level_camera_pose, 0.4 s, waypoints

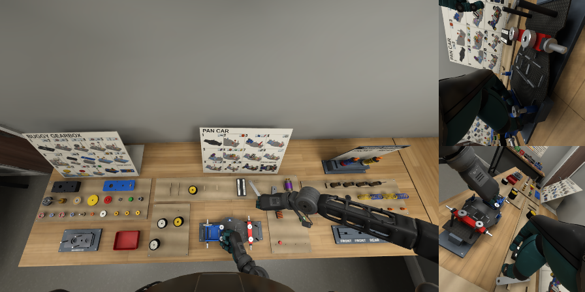R 205 775 7, 0 100 0, -100 0 -1, 17, tips 15 25 124, 15 70 125, 7 44 74, -10 40 66. L 16 837 -138, -71 71 3, -8 -4 -100, 16, tips 15 -25 124, 15 -69 125, 6 -43 73, -10 -41 66. Base. Head 0 69. Camera 886, 0 93 36, 100 0 0
R551694252500600500400500499017t500500500i500500500m500500500r500500500 L504709215429571503492496400016t500500500i500500500m500500500r500500500 B500500500 E500500

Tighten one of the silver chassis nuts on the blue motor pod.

R551694252500600500400500499018r500500499 L504709215429571503492496400011t500496500i500504500r500500501 E499500
